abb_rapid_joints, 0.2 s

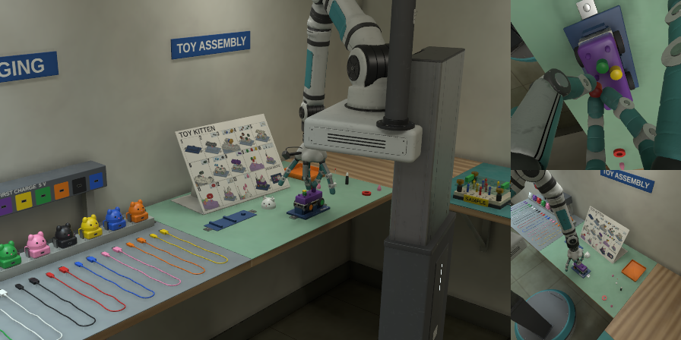R joints 43 50 122 1 7 45, 345 -263 104, 0 0 -100, 3 -100 0, 9, tips 0 -13 146, 95 -31 143, 8 10 147, -7 10 146, -89 -29 145. Torso joints 871. Base. Camera -467 1634 811, 45 -84 -30, -88 -48 0
MoveAbsJ [42.8,50.5,122.2,0.9,7.4,44.6], vmax, fine, tool0;
g_MoveTo 9.1;
Set_thumb [0.0,-13.0,146.4];
Set_index [94.8,-30.8,143.1];
Set_middle [7.6,9.9,146.6];
Set_ring [-7.2,9.8,146.4];
Set_little [-89.4,-29.0,144.5];
Set_torso [870.7];
Set_base [0.0,0.0,0.0];

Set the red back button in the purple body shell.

MoveAbsJ [42.8,51.2,121.5,0.9,7.4,44.6], vmax, fine, tool0;
g_MoveTo 0.0;
Set_thumb [0.0,-5.0,142.0];
Set_index [94.7,-30.7,143.1];
Set_middle [3.0,3.7,142.4];
Set_ring [-2.9,3.8,142.3];
Set_little [-89.5,-28.9,144.4];
Set_base [-0.1,0.0,0.0];
